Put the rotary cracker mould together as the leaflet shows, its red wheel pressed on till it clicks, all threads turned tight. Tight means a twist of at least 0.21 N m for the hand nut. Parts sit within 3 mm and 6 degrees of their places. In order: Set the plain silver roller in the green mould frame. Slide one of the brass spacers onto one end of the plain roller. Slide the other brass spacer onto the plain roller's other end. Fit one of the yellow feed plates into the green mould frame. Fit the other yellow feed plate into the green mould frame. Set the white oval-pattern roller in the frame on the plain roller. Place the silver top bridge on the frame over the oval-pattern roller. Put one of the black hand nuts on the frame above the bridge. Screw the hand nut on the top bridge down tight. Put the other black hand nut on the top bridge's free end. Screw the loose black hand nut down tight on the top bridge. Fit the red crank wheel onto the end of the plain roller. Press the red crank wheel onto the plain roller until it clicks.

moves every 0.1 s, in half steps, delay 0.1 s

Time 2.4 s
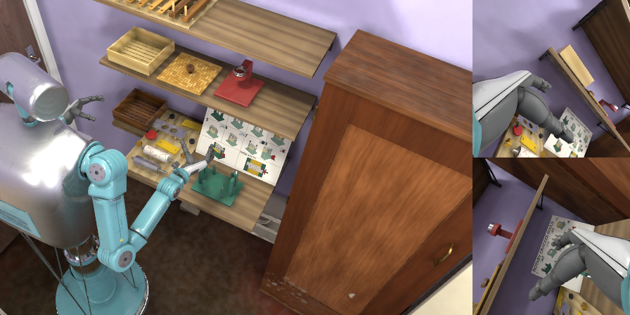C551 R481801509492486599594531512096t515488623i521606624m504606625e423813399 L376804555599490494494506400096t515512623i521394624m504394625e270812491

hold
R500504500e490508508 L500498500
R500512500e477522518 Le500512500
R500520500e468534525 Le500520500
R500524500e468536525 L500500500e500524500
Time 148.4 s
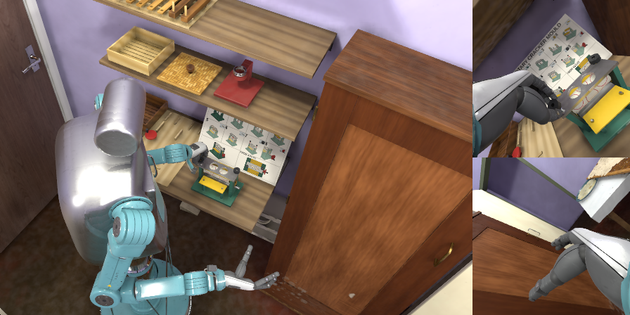C551 R540806394567486573573531439096t515488623i521606624m504606625e420822374 L484839522512598518445522419020t515471624i521436625m504435625e400828509

hold
hold
hold
L500500500505498496500
L501502497509498495500
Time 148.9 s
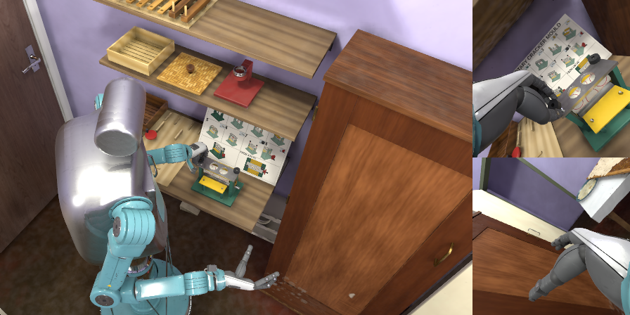C551 R540806394567486573573531439096t515488623i521606624m504606625e420822374 L485839522513597519446523419020t515471624i521436625m504435625e400828509

L501508496507500496500
L499514498
L500514500
L500510500
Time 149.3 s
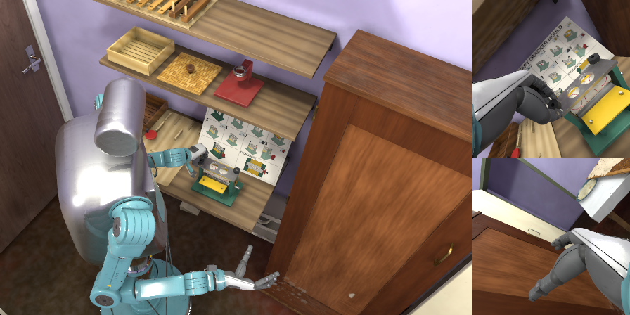C551 R540806394567486573573531439096t515488623i521606624m504606625e420822374 L485841521515596522446527420020t515471624i521436625m504435625e398828509

L501506502
L501502504
L503502503
L504502505498500501500
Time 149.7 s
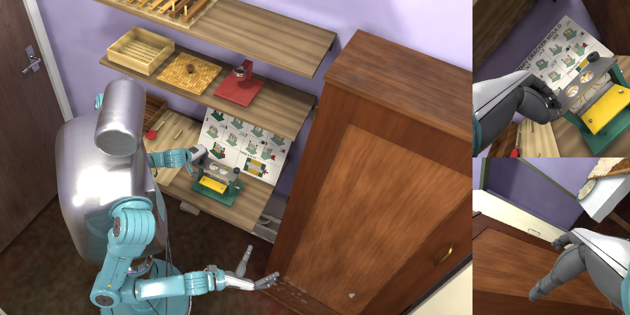C551 R540806394567486573573531439096t515488623i521606624m504606625e420822374 L485842522515596522446526420020t515471624i521436625m504436625e398828509

L504502505490500508500
L504502507480500515500
L504504507476500517500
L504504505479500513500
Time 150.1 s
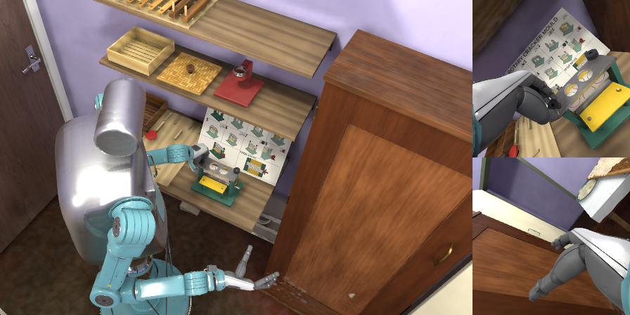C551 R540806393567486573573531439096t515488623i521606624m504606625e420822374 L485843522506599511445512418020t515471624i521436625m504436625e403828508

L501504504488500508500
hold
L500502500
hold
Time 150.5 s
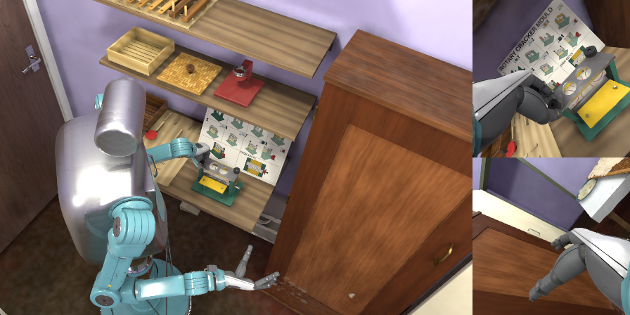C551 R540806394567486573573531439096t515488623i521606624m504606625e420822374 L485843522503600505444506417022t515471624i521435626m504435625e405829508

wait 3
Lt502492498i500506499m500502499
Lt500501500i500501500m500501500
Li500499500m500499500
Lt500502500i500499500m500498500
Lt500502500i500498500m500498500
Lt500502500i500497500m500497500
Lt500504500i500495500m500497500
Li500497500m500497500
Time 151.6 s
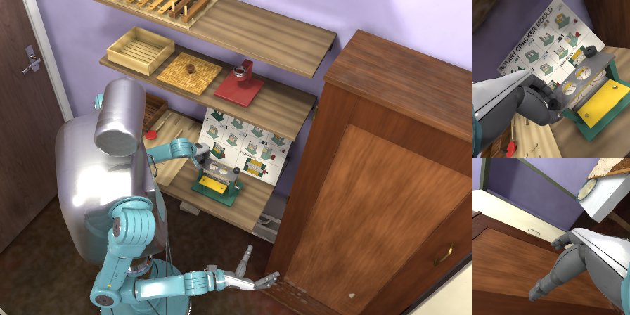C551 R540806394567486573573531439096t515488623i521606624m504606625e420822374 L485843522503600505444506417029t515475624i521431626m504431625e405829508

Li500498500
hold
L504500505496500501500
L513498513493500504500
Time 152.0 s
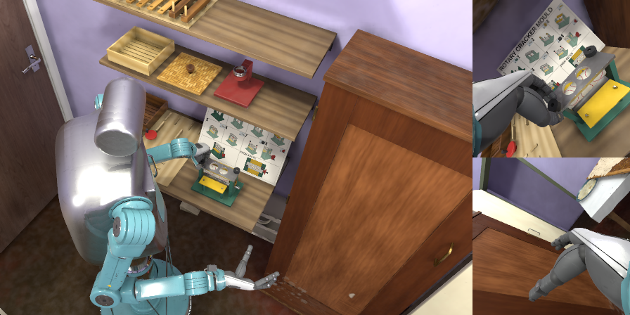C551 R540806393567486573573531439096t515488623i521606624m504606625e420822374 L485843523502600504444505417033t515477624i521429626m504429625e405829508

L510498522491500505500
L493498530m501500500
L489498537t501496500
L501500542t499493499e501496535
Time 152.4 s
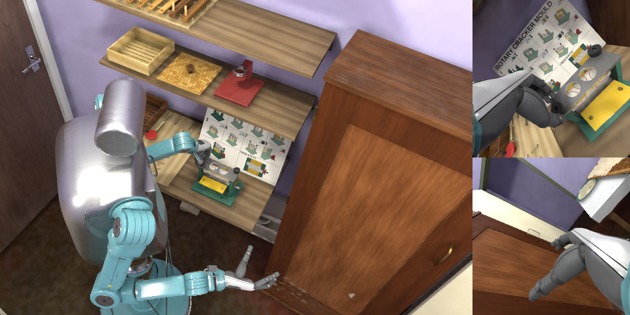C551 R540806393567486573573531439096t515488623i521606624m504606625e420822374 L485843528500600500444500417041t515485625i521429626m504429625e406828510

L529500537t499490499e526494550
L555500526t502487498e550492540
L557498493e551496508
L533500449t507494499e534500476
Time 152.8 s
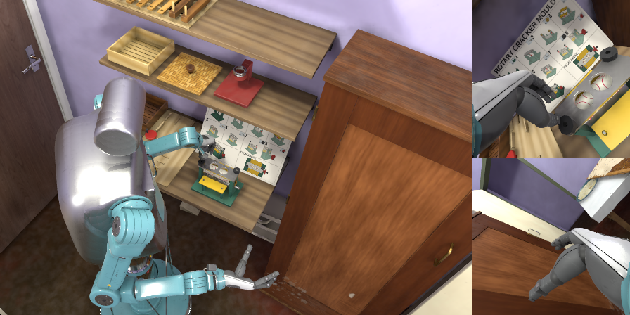C551 R540806394567486573573531439096t515488623i521606624m504606625e420822374 L493843532500600500444500417030t514474624i521429626m504429625e414827517

L493500441t502501501e500504470
L457500468t500504501e464504487
L446500502
L458502525
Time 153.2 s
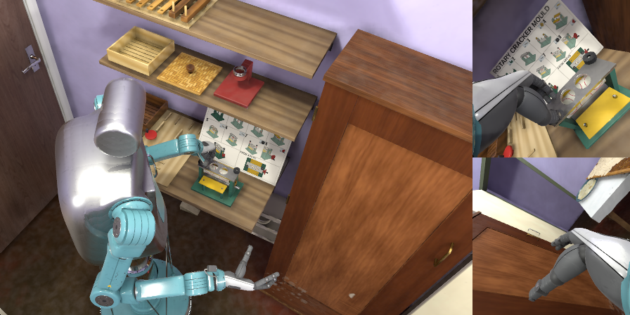C551 R540806393567486573573531439096t515488623i521606624m504606625e420822374 L488843524501600500444501417033t520477624i521429626m504429625e409828514

L477502539t494501500
L500502544t493496499
L529500541t494491499
L554500528t498488499
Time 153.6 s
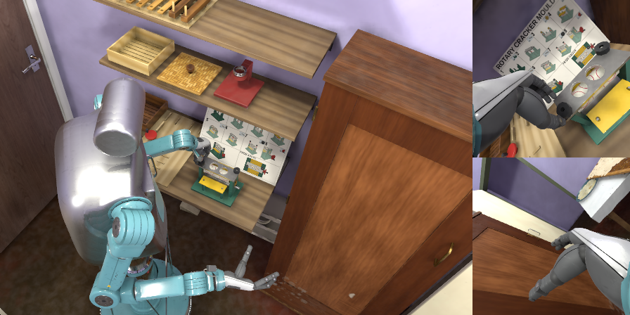C551 R540806394567486573573531439096t515488623i521606624m504606625e420822374 L487844531500600500444500417040t509485624i521429626m504429625e408828517

L557498493t504488499
L536500450t508492500
L497500442t505498500
L458500470t503502501e465504491
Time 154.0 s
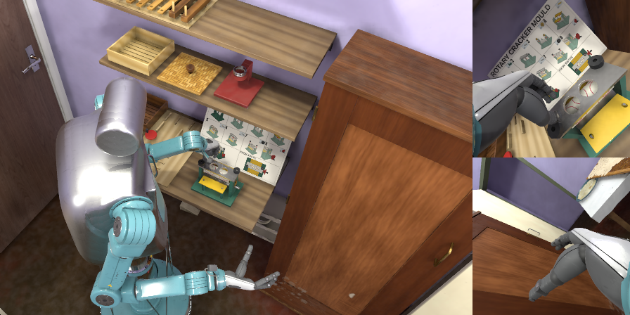C551 R541806393567486573573532439096t515488623i521606624m504606625e420822374 L494843525500600501444500417028t514473624i521429626m504429625e414828513

L446500503t501504501e451502510
L456502525t498505501e458498519
L477502539t493503500e475496521
L501502546t491497499e497496522
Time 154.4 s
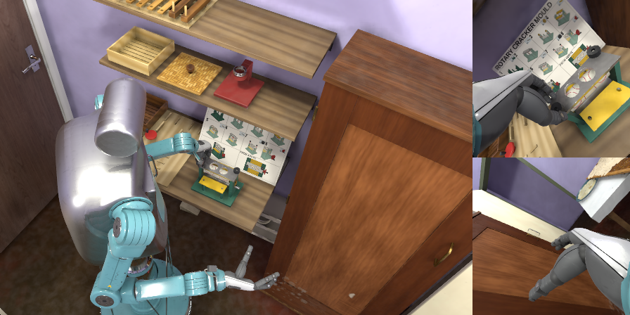C551 R540806393567486573573531439096t515488623i521606624m504606625e420822374 L485843528500600500444500417042t517486625i521429626m504429625e406828515

L527500542t493492498e523496520
L554500528t498489498e549496513
L558498495t503489499
L536500450t507492500
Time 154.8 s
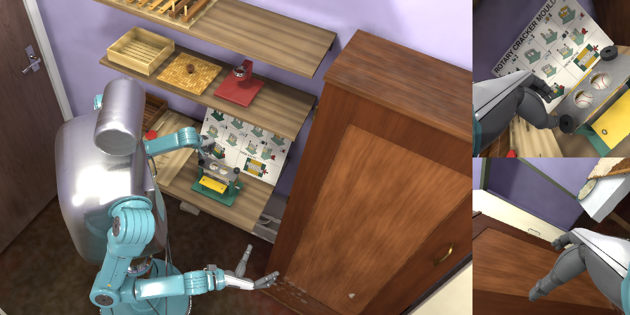C551 R540806394567486573573531439096t515488623i521606624m504606625e420822374 L493844532500600500444500417032t510476623i521429626m504429625e413827518

L497500442t506496500
L457500468t504501501
L446500502t502503501
L458502525t498505501
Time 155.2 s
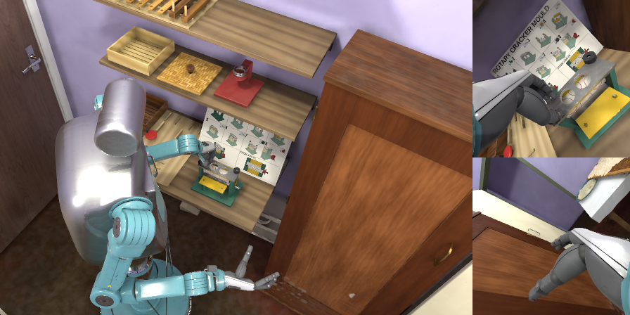C551 R540806393567486573573532439096t515488623i521606624m504606625e420822374 L487843524501600500444500417032t522477625i521429626m504429625e409828514

L477502539t492504500
L499502547t491498499
L527500544t493493499
L556500529t497490499e551496525
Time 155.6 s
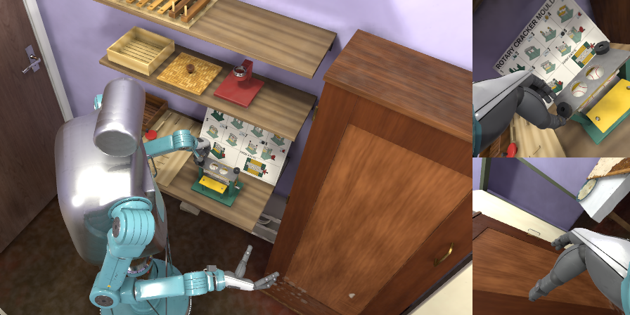C551 R540806394567486573573531439096t515488623i521606624m504606625e420822374 L487844531500600500444500417040t509485624i521429626m504429625e407828517

L558498495t503489499e555492526
L536500450t508492500e539496502
L495500442t506497500e505502484
L457500468t504501501e467504490
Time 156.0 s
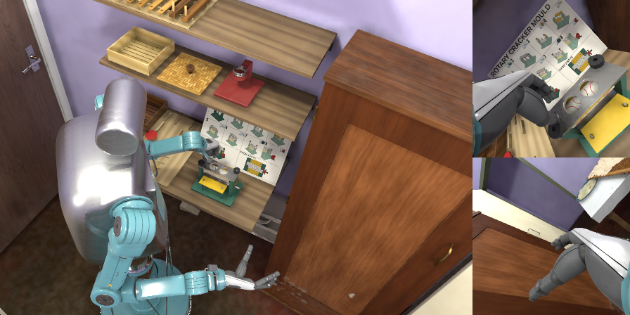C551 R541806393567486573573532439096t515488623i521606624m504606625e420822374 L493844525500600501444500417029t514473624i521429626m504429625e415827518

L448500503t502503501e450502508
L458502525t498505501e456498508
L477502539t492504500e473498507
L499502547t490498499
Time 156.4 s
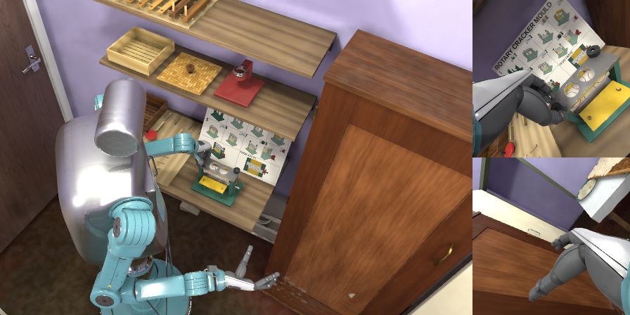C551 R540806393567486573573531439096t515488623i521606624m504606625e420822374 L485844528500600500444500417041t517486625i521429626m504429625e406827519

L527502544t492493499
L555500530t497489499
L558498495t503489499e555496507
L536498450t508492500e540500487
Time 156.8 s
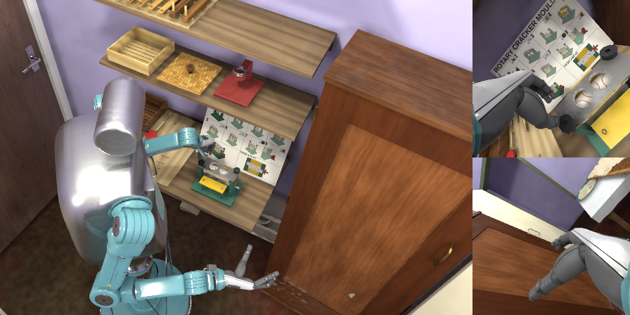C551 R540806394567486573573531439096t515488623i521606624m504606625e420822374 L493844532500600500444500417031t509476624i521429626m504429625e413827521

L497500440t506497500e505504477
L457500466t504501500
L445500500t502503500
L453502524t499505501
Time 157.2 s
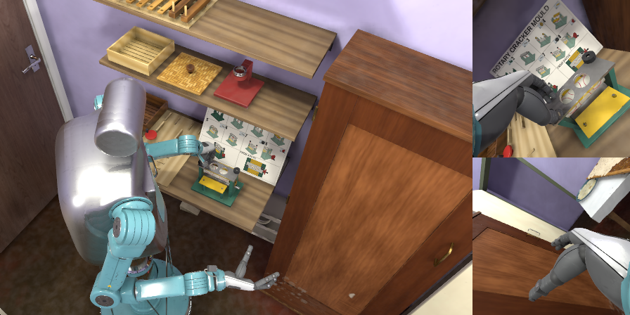C551 R540806393567486573573531439096t515488623i521606624m504606625e420822374 L487844524501600500444501417033t520477624i521429626m504429625e409827518

L474502541t494503501e470498510
L498502549t494499500
L526500546t495495499
L554500535t498494499
